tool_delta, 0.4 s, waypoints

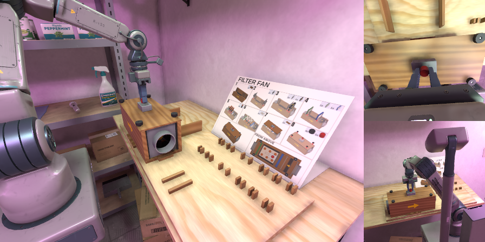R -171 212 688, 0 100 -1, 49 -1 -87, 23. Base. Camera 416, -2 42 91, 100 4 0

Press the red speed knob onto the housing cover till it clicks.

R499501511500500500477 B500500500
